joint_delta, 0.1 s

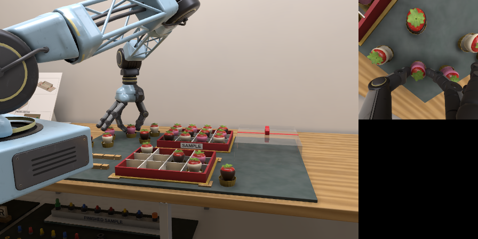R joints 12 69 64 86 -64 68 -91, 750 314 55, -2 1 -100, -90 43 3, 33, tips 0 -30 176, 30 124 158, 0 26 179, -30 124 157. Torso joints 548. Camera -206 -567 353, 81 54 -21, 55 -83 -2

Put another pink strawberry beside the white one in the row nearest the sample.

R500500500500500500500484t500506498i500493506m500491497r500491507
